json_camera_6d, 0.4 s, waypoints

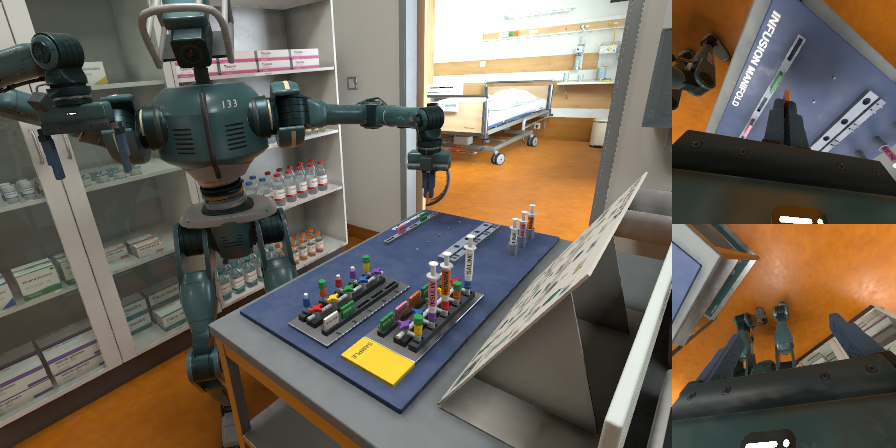R -471 -107 770, 7 93 37, -97 15 -19, 110. L 265 -88 1132, 7 92 37, 91 9 -41, 4. Base. Camera 465, -7 -93 -37
{"right": {"position": [-0.471, -0.107, 0.770], "rotation": [0.232, 0.346, -0.909, -0.970, 0.149, -0.190], "gripper": 0.110}, "left": {"position": [0.265, -0.088, 1.132], "rotation": [0.413, -0.369, 0.833, 0.908, 0.094, -0.409], "gripper": 0.004}, "base": [0.000, 0.000, 0.000]}

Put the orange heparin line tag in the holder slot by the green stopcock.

{"right": {"position": [-0.471, -0.107, 0.769], "rotation": [0.232, 0.346, -0.909, -0.970, 0.150, -0.190], "gripper": 0.110}, "left": {"position": [0.210, -0.062, 1.032], "rotation": [-0.232, -0.350, 0.908, 0.970, -0.150, 0.190], "gripper": 0.000}, "base": [0.000, 0.000, 0.000]}
